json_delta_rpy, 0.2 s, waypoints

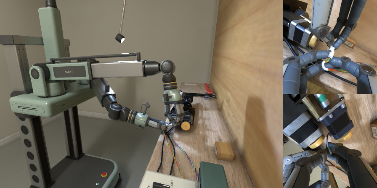R 758 -213 917, 20 -23 -95, 82 -49 30, 0, tips 0 -3 144, 12 0 146, -12 1 145. L 730 -225 895, 96 11 -24, 20 -90 38, 0, tips 0 7 129, 12 -9 132, -12 2 129. Camera 813 -854 1224, -30 92 -27, 95 31 0

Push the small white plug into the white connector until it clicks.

{"right": {"position": {"x": 0.8, "y": -0.4, "z": 1.0}, "rotation": {"roll": 1.0, "pitch": -4.4, "yaw": -2.0}, "thumb": {"thumb_x": 0.0, "thumb_y": 7.6, "thumb_z": -4.1}, "index": {"index_x": 0.0, "index_y": -6.8, "index_z": -3.4}, "middle": {"middle_x": 0.0, "middle_y": -6.4, "middle_z": -3.1}}, "left": {"position": {"x": 0.5, "y": 2.5, "z": -1.7}, "rotation": {"roll": -0.2, "pitch": 0.7, "yaw": 2.8}, "thumb": {"thumb_x": 0.0, "thumb_y": -6.1, "thumb_z": -3.9}, "index": {"index_x": 0.0, "index_y": 9.1, "index_z": -5.1}, "middle": {"middle_x": 0.0, "middle_y": 2.2, "middle_z": -1.5}}}
